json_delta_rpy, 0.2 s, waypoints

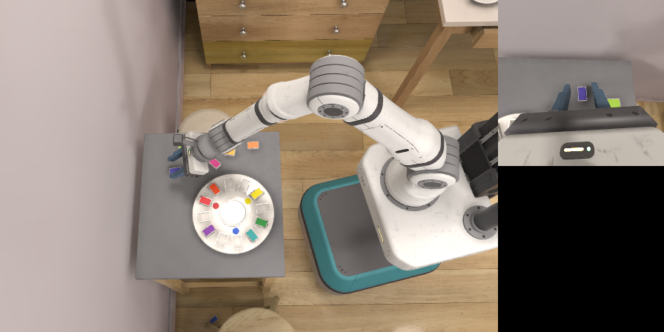R 676 -199 850, 68 -6 -73, -8 -100 0, 40. Base. Camera 570 260 2072, -7 -32 -95, -97 24 0

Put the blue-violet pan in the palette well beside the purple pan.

{"arm": {"position": {"x": 1.4, "y": -1.2, "z": -6.1}, "rotation": {"roll": -0.1, "pitch": -0.1, "yaw": -0.1}}}
